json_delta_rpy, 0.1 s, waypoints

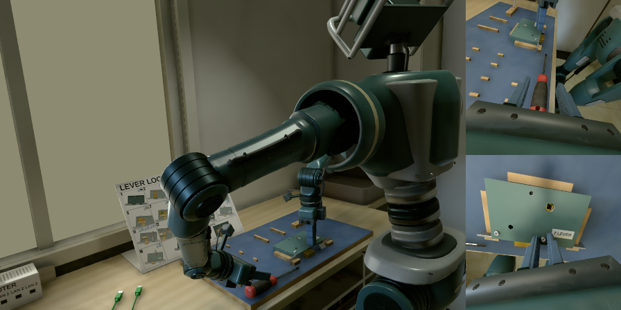R 302 -27 55, 0 -1 -100, 37 -93 0, 16. L 258 255 77, 0 -87 -49, -100 0 0, 50. Base. Camera -350 806 550, 76 -62 -19, -64 -77 -7

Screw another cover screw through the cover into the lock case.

{"right": {"position": {"x": 0.0, "y": -0.4, "z": 0.4}, "rotation": {"roll": 0.1, "pitch": -0.1, "yaw": 0.3}}, "left": {"position": {"x": 0.4, "y": -0.4, "z": -0.1}, "rotation": {"roll": 0.3, "pitch": 0.1, "yaw": 0.0}}, "base": {"forward": -0.1, "left": 0.1, "turn_left": 0.0}}
